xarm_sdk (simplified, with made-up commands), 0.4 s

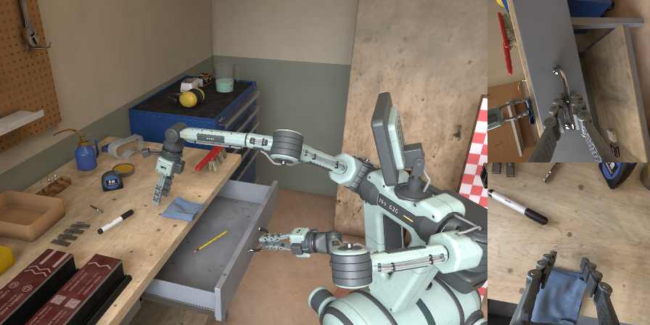R 669 -487 199, 22 -21 -95, -70 -71 0, 50. L 383 -283 52, 51 -79 -33, -24 24 -94, 10. Camera 979 731 926, -40 -80 -44, -89 45 0
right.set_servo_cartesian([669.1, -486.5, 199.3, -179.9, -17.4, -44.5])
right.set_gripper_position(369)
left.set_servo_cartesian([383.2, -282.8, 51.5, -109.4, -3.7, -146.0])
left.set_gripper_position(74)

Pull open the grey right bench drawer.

right.set_servo_cartesian([668.7, -486.2, 200.3, -179.9, -17.6, -44.5])
left.set_servo_cartesian([337.2, -237.4, 51.5, -109.7, -4.0, -146.4])
left.set_gripper_position(0)
